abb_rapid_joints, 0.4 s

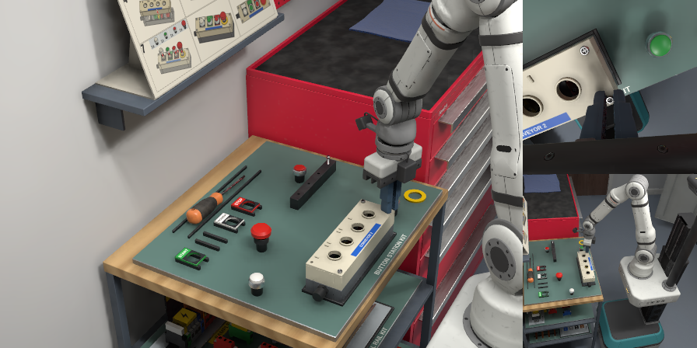R joints 32 14 135 0 30 167, 365 -193 889, 1 -1 -100, -34 -94 0, 8. Torso joints 462. Base. Camera -116 1024 1799, 45 -71 -54, -85 -52 -3
MoveAbsJ [32.3,14.3,134.8,-0.1,30.2,167.4], vmax, fine, tool0;
g_MoveTo 7.5;
Set_torso [461.5];
Set_base [0.0,0.0,0.0];

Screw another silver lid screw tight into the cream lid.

MoveAbsJ [32.3,14.2,134.8,-0.2,30.4,167.3], vmax, fine, tool0;
g_MoveTo 22.5;
